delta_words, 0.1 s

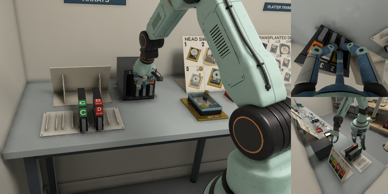R 10 455 1025, -11 91 40, -96 0 -27, 14, tips 0 -15 147, 13 8 147, -12 9 147. Camera 560, 3 45 89, 100 -7 0

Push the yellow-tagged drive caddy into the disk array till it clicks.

R left 4 away 17 tipaway 1 open 3t500501500i500500500m495500502
